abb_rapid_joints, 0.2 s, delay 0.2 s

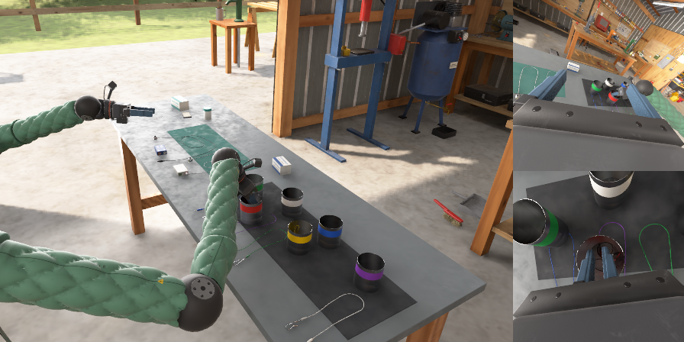R joints 65 36 -63 92 46 -83 -126, 951 -199 72, 49 -5 -87, -10 -100 0, 15. L joints 48 54 -41 125 34 -38 -125, 798 186 314, 84 -54 -10, -50 -82 27, 110. Torso joints 654. Camera 169 -1083 833, 59 65 -48, 75 -66 3
T_ROB_R: MoveAbsJ [64.8,36.5,-62.9,92.3,45.7,-83.5,-126.4], vmax, fine, tool0;
T_ROB_R: g_MoveTo 14.6;
T_ROB_L: MoveAbsJ [48.4,54.5,-40.6,125.2,34.4,-38.1,-125.3], vmax, fine, tool0;
T_ROB_L: g_MoveTo 110.0;
Set_torso [654.1];

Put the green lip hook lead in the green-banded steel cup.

T_ROB_R: MoveAbsJ [66.4,39.1,-61.2,97.3,48.1,-87.1,-125.6], vmax, fine, tool0;
T_ROB_L: MoveAbsJ [48.4,54.5,-40.6,125.3,34.4,-38.2,-125.2], vmax, fine, tool0;
